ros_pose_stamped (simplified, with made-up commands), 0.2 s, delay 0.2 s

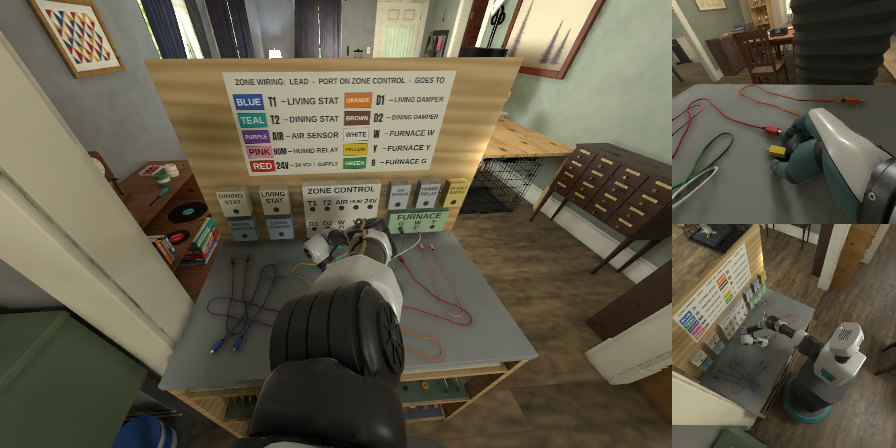R -28 -560 863, -70 -12 -71, -17 99 0, 18, tips 16 24 125, 15 70 126, 6 44 74, -10 40 66, -21 39 60. Base. Head -83 39. Camera -1 -92 1554, 9 -77 -63, -99 -12 0
pose: {position: {x: -0.0280, y: -0.5597, z: 0.8634}, orientation: {x: 0.080, y: -0.920, z: 0.031, w: 0.383}}
gripper: {position: 0.0177}
thumb: {thumb_x: 0.0161, thumb_y: 0.0243, thumb_z: 0.1247}
index: {index_x: 0.0153, index_y: 0.0700, index_z: 0.1258}
middle: {middle_x: 0.0058, middle_y: 0.0439, middle_z: 0.0743}
ring: {ring_x: -0.0097, ring_y: 0.0402, ring_z: 0.0660}
little: {little_x: -0.0214, little_y: 0.0388, little_z: 0.0596}
base: {forward: 0.0000, left: 0.0000, turn_left: 0.000}
head: {pan: -1.451, tilt: 0.682}

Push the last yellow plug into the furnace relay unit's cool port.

pose: {position: {x: -0.0287, y: -0.5597, z: 0.8617}, orientation: {x: 0.081, y: -0.920, z: 0.032, w: 0.382}}
gripper: {position: 0.0152}
thumb: {thumb_x: 0.0151, thumb_y: 0.0270, thumb_z: 0.1233}
index: {index_x: 0.0156, index_y: 0.0663, index_z: 0.1246}
middle: {middle_x: 0.0057, middle_y: 0.0440, middle_z: 0.0745}
ring: {ring_x: -0.0097, ring_y: 0.0403, ring_z: 0.0662}
little: {little_x: -0.0207, little_y: 0.0388, little_z: 0.0591}
head: {pan: -1.449, tilt: 0.682}
